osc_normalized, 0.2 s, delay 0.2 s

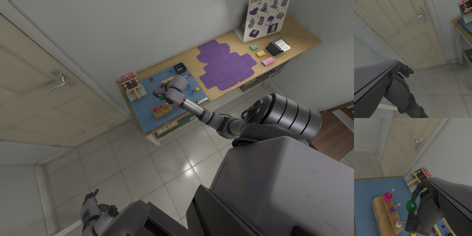R 461 -317 989, 0 0 -100, 100 8 0, 13, tips 15 26 108, 22 64 110, 5 43 69, -12 41 61, -27 38 55. L 390 290 1015, 0 0 -100, -100 0 0, 96, tips 15 12 123, 26 -105 124, 5 -106 125, -16 -106 122, -40 -102 103. Base. Camera 187 -44 1710, 16 -27 -95, -86 -51 0

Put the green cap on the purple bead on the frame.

[-0.001, 0.003, -0.009, 0.000, 0.000, 0.000, 0.79, 0.000, 0.000, 0.000, 0.000, 0.000, 0.000, 0.000, 0.000, 0.000, 0.000, 0.000, 0.000, 0.000, 0.000, 0.000, 0.000, 0.000, 0.000, 0.000, 0.000, 0.000, -1.00, 0.000, 0.000, 0.000, 0.000, 0.000, 0.000, 0.000, 0.000, 0.000, 0.000, 0.000, 0.000, 0.000, 0.000, 0.000, 0.000, 0.000, 0.000]
